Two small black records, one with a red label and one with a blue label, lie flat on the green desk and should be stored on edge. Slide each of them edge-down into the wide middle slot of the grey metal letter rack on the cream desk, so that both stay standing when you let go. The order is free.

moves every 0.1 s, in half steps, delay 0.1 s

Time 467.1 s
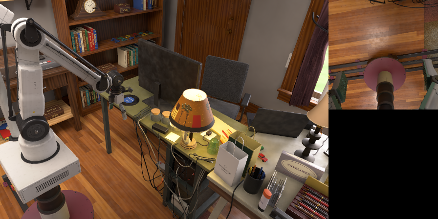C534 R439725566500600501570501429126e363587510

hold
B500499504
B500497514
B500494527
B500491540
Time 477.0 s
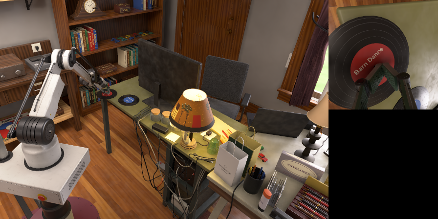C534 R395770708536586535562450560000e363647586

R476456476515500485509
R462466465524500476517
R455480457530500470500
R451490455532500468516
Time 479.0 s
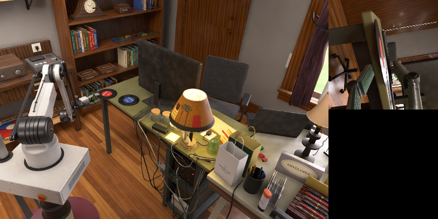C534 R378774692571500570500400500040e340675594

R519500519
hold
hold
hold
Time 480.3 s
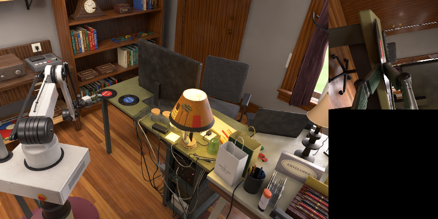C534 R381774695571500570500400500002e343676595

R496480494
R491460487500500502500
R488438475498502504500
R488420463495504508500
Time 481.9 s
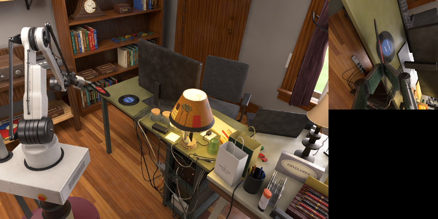C534 R380731656565559547554420525002e347607553

R496448412475510544500
R498446410475510544500
R498444408475510544500
R500442406475510542500
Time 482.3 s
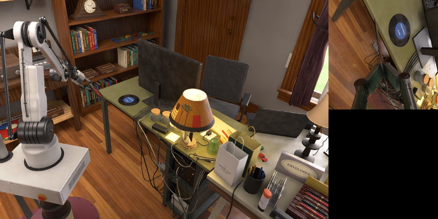C534 R380723642550580534574440532002e352595532

R500440404475510542500
R500440404475512542500
R502438404475512542500
R500438406473512542500
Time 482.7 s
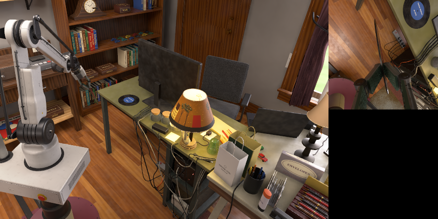C534 R380713626530593519587465534002e356588513

R500442410475510540500
R499448418477510539500
R498458436482508531500
R497468454486506523500
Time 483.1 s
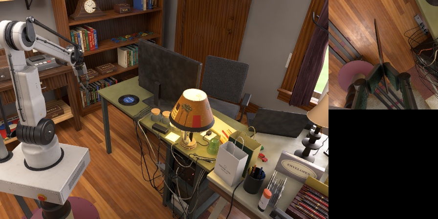C534 R380703611509599505594490531002e357586499

R498482474491502515500
hold
hold
hold
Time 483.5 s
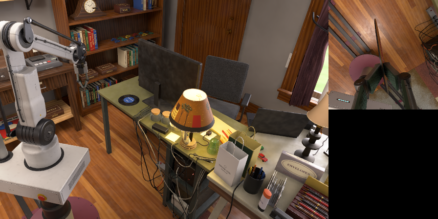C534 R379700607500600500595500530002e357585495

hold
B500499499
B497496497
B494491494
B491486491
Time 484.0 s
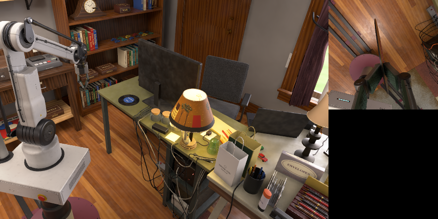C534 R381700606500600500596500530002e358585495

B487482487
B485477484
B483472481
B480468478
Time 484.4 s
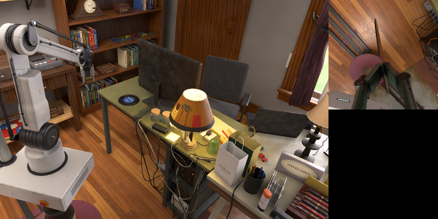C534 R394700597500600500597500526002e365585488

B478464476
B476459473
B475455471
B474451469
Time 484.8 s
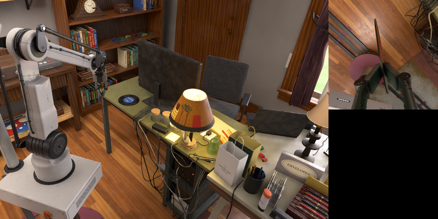C534 R417700580500600500598500518002e379585475

B474447467
B474443465
B473440463
B474437462
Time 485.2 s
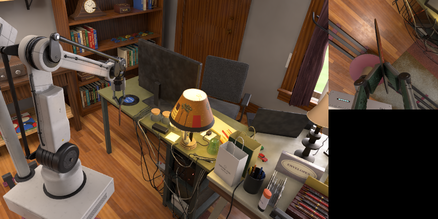C534 R448700557500600500600500508002e399585456

B476434461
B477432460
B479430460
R500500500499500498500 B481429460
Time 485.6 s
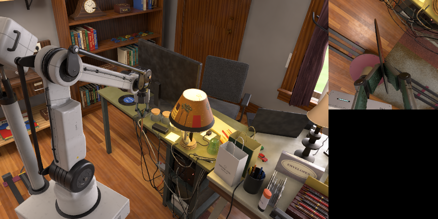C534 R484700527500600500600500496002e422585433

B483429460
B486430461
B488431461
B490432462
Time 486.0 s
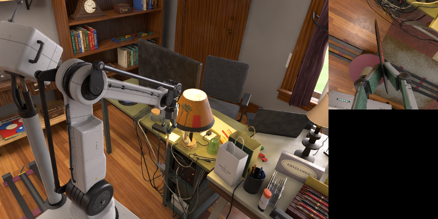C534 R520700495500600500599500484002e446585409

B493434463
B495436465
B496440466
B498443468
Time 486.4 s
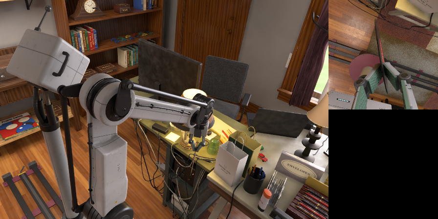C534 R551700465500600500596500473002e468585386

B500447470
B501452473
B502457475
B503461477
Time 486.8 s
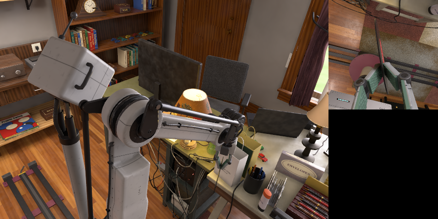C534 R575700440500600500593500464002e486585368

B503466480
B503472484
B503477487
B502482490
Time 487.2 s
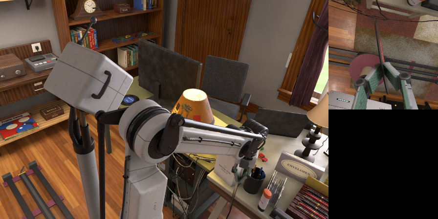C534 R589700424500600500591500459002e497585357

B501488493
B501494496
hold
hold
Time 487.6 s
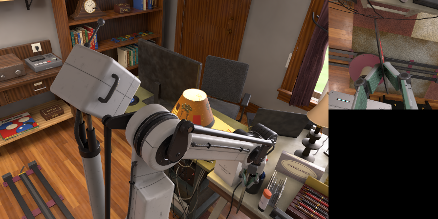C534 R594700419500600500590500457002e502585352

hold
hold
hold
R518494509500500497500
R538486521502502496500
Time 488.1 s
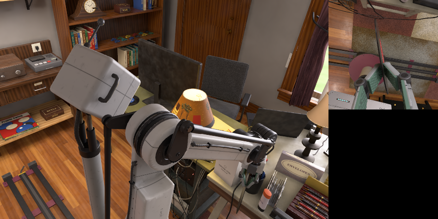C534 R594700419501600500590499457002e502585352

R566476537502504496500
R589468549502506496500
R606464558500506497500
R616464563499508498500
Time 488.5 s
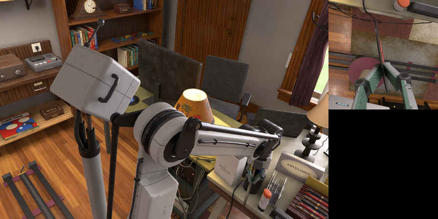C534 R602697424502600501590498456002e507586356

R618468566500508500500
R622472568500508497500
R625478568503506495500
R625484568505506491500
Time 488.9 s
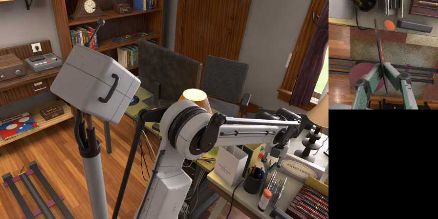C534 R622692434502600500588498452002e521590366

R626492570506506488500
R625500568506506485500
R625514568507506484500
R617532565506508488500
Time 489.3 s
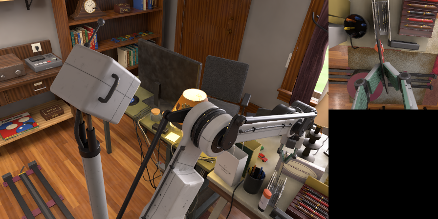C534 R643690445507600502586495449002e536597375

R590560550502510499500
R559580535495512509500
R528578519493510516500
R509562508493508516500
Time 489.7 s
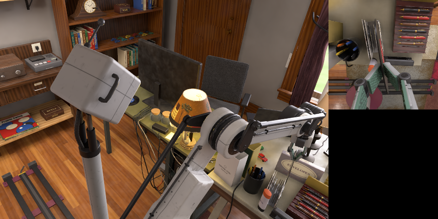C534 R659697454510600502583493444002e549607384

R501538502
hold
hold
hold
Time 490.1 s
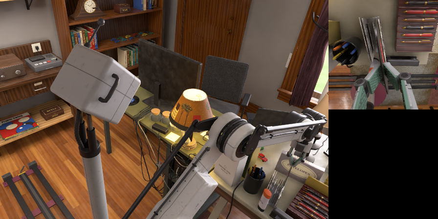C534 R660706455503600499581497442002e555613388

hold
R496510514
R493522529
R488538543
R488550546
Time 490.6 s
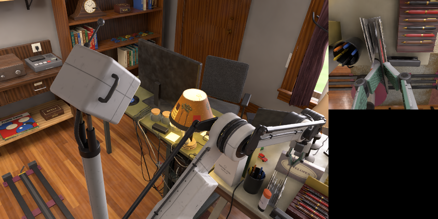C534 R659707457502600499581497442002e556614389

R491560533
R494566521
R493570513497500497500
R490574510495500494500
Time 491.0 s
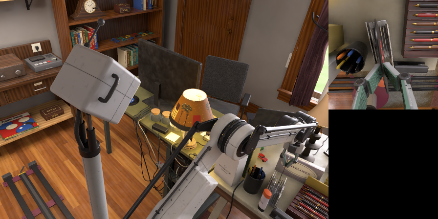C534 R658716463503600499581497442002e558618393

R489572509494500492500
R489568506494500492500
R492558506495500494500
R492550506496500495500
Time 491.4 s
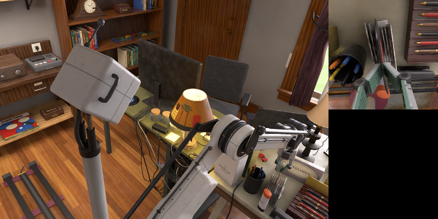C534 R656728464506600496581493442002e559621396

R495538504
R498528501499500498500
R499516498
hold
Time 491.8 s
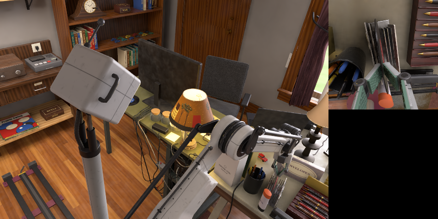C534 R655735465508599494581490442002e560623398

hold
hold
R502504499500500500510
R502504499500500500504
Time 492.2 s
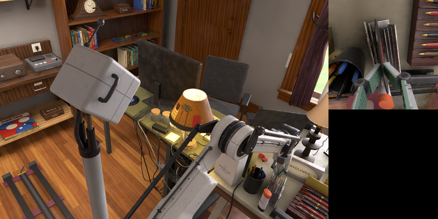C534 R655736465509599494581490442002e560623399

R502500499
R498480501
R497460503
R494438502
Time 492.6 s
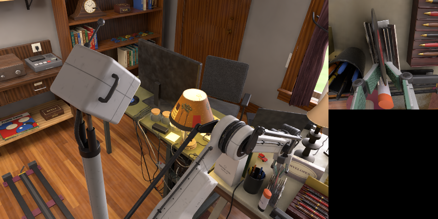C534 R655735465509599494581490442010e560623398

R490420500
R476404486500498500500
R455398470501496502500
R433404449503492503500
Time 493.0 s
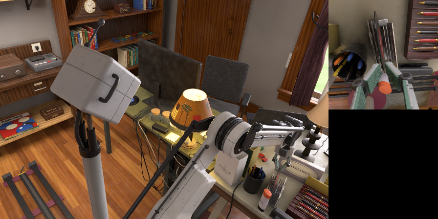C534 R653721464509599494581490442010e556618396

R417416436501492504500
R405436425501490504500
R398452418502488506500
R392468415502488506500
